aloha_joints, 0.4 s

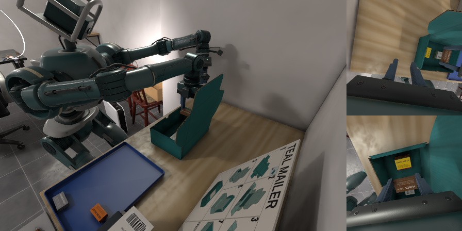R joints 103 -3 -96 55 -75 92 -13, 529 46 127, 0 -1 -100, 94 -35 0, 57. L joints 99 48 -80 80 -78 90 14, 554 244 185, 16 -29 -94, -36 -91 22, 34. Torso joints 257. Base. Camera 632 -559 512, -23 79 -56, 96 29 1
[1.725, 0.829, -1.393, 1.389, -1.359, 1.576, 0.250, 0.31, 1.799, -0.051, -1.680, 0.953, -1.315, 1.613, -0.221, 0.52, 0.257, 0.000, 0.000, 0.000]

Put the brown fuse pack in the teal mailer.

[1.725, 0.831, -1.392, 1.391, -1.358, 1.575, 0.251, 0.31, 1.674, -0.185, -1.735, 0.773, -1.375, 1.516, -0.258, 0.43, 0.257, 0.000, 0.000, 0.000]
